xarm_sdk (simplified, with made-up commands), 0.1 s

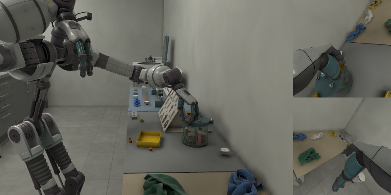R 460 -386 1298, -1 1 -100, 75 -66 -1, 119, tips 21 -14 152, 30 130 154, 6 130 155. L 761 176 968, -1 -2 -100, -95 30 0, 24, tips 22 -38 153, 34 -81 154, 8 -83 155. Base. Camera 953 -1176 1417, -29 93 -24, 95 30 1
right.set_servo_cartesian([459.7, -386.0, 1298.2, -179.5, 0.0, 48.3])
right.set_gripper_position(850)
right.move_thumb(21.3, -13.6, 151.9)
right.move_index(29.9, 129.6, 153.6)
right.move_middle(5.8, 130.3, 154.5)
left.set_servo_cartesian([761.2, 175.8, 967.8, 179.9, -1.0, -107.7])
left.set_gripper_position(169)
left.move_thumb(22.4, -38.0, 153.1)
left.move_index(34.1, -81.2, 154.1)
left.move_middle(8.4, -83.0, 154.7)
base.move(0.0, 0.0, 0.0)

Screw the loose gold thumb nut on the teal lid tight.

right.set_servo_cartesian([459.9, -386.4, 1298.1, -179.5, 0.0, 48.3])
right.move_thumb(21.2, -13.5, 151.9)
right.move_index(30.0, 129.5, 153.6)
right.move_middle(5.7, 130.2, 154.5)
left.set_servo_cartesian([762.6, 175.3, 967.8, 180.2, -0.3, -82.2])
left.set_gripper_position(195)
left.move_thumb(22.6, -36.0, 153.0)
left.move_index(34.0, -82.9, 154.1)
left.move_middle(8.4, -84.6, 154.6)
base.move(0.1, 0.0, 0.0)
